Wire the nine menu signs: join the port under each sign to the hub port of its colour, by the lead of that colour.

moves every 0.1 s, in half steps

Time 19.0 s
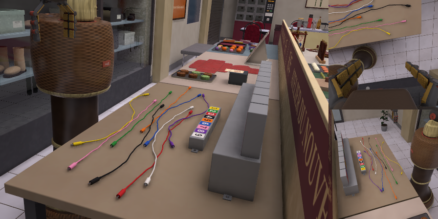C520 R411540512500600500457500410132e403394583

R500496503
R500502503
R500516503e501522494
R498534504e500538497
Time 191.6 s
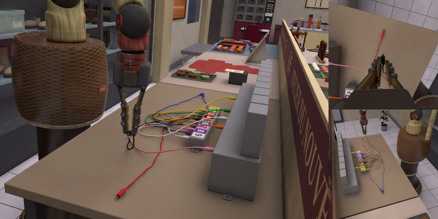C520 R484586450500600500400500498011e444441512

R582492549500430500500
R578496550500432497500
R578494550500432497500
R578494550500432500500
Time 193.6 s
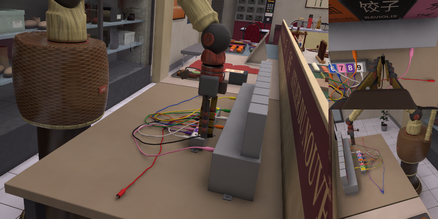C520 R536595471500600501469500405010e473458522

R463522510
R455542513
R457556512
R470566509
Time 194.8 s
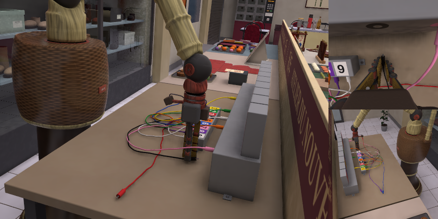C520 R526617473500600501469501405010e473468518

hold
R500498503498500501515
hold
hold
hold
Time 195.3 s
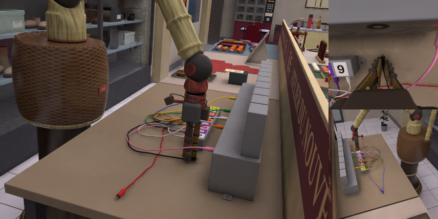C520 R526617473499600500469500405011e474469519

hold
R498496501
hold
hold
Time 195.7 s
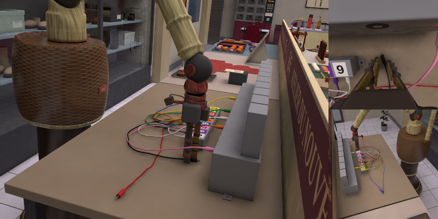C520 R526618473499600500469500405026e474469519

R500494503
R500492503
R500484503
R497474502
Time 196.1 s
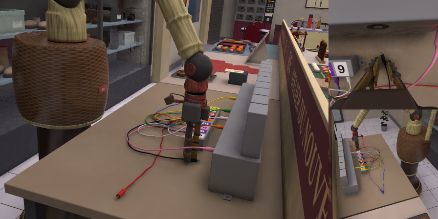C520 R526616473499600500469500405025e473468519

R497468502
R497466502
R500470503
R501480502
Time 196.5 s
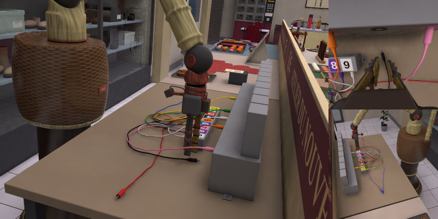C520 R526610473500600500469500405026e472463520

hold
R498496501
hold
hold
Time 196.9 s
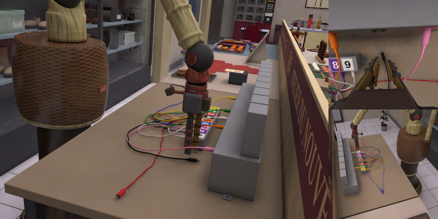C520 R526610473499600500469500405026e472463520

hold
hold
R500496503499496498493
R500498503499492498500
R500500500500484500500
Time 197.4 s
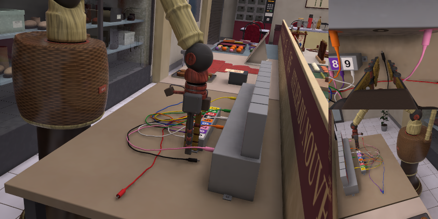C520 R526610473500600500473500404025e472463520

R500504497500476500500
R500508497500474500500
R500512497500476500500
R499520498500486500500
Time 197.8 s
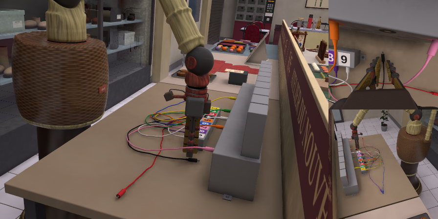C520 R527613472500600500490500401019e472465519

R498528501
R498524504
R500514503499500498481
hold
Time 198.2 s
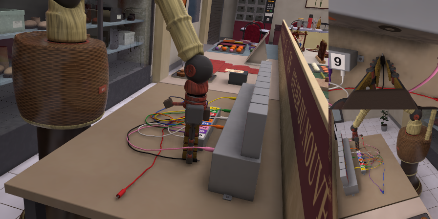C520 R527618472500600500491500400018e473469518

R497498502
R498496501
hold
hold
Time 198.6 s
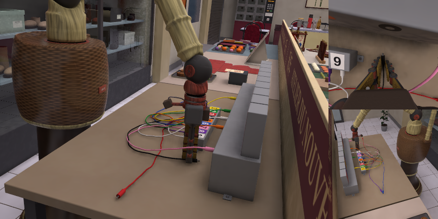C520 R526618472500600500490500400011e473469518

hold
hold
R500492503
R500484503
